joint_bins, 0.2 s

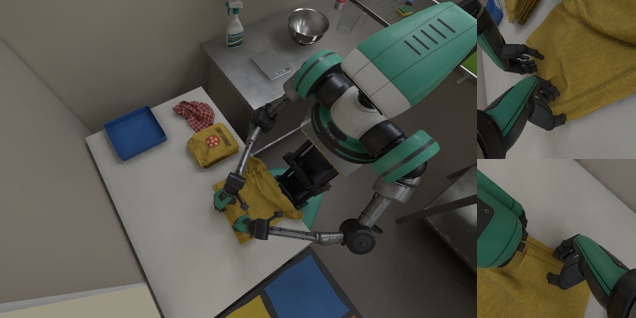R joints 35 13 -42 80 19 -82 46, 508 -57 843, -29 10 -95, 95 -11 -30, 37, tips 15 21 124, 21 73 126, 4 73 125, -12 73 122, -28 75 109. L joints 48 26 -58 78 60 -71 -50, 500 85 846, 12 31 -94, -6 95 30, 40, tips 15 -20 124, 21 -77 126, 4 -73 126, -12 -74 122, -28 -76 109. Torso joints 346. Base. Camera 665 167 1916, -28 -34 -90, -83 55 5

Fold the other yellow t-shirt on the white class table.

128 128 128 128 128 128 128 106 128 128 128 128 129 128 128 128 128 128 128 128 128 128 128 128 131 129 130 130 127 126 105 128 128 128 128 130 129 128 128 128 128 128 128 128 128 128 128 128 128 128
